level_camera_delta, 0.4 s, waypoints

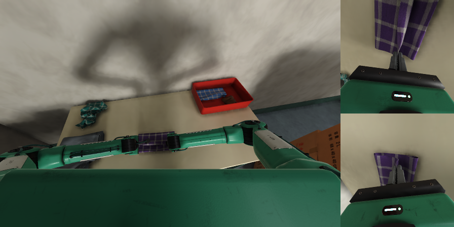R 14 777 306, -4 93 37, 28 36 -89, 3. L -223 780 287, -2 93 36, 7 36 -93, 2. Base. Head 0 54. Camera 817, 0 82 58, 100 0 0

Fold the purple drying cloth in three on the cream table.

R500505499501500500499 L500504499500500500499 B500500500 E499500
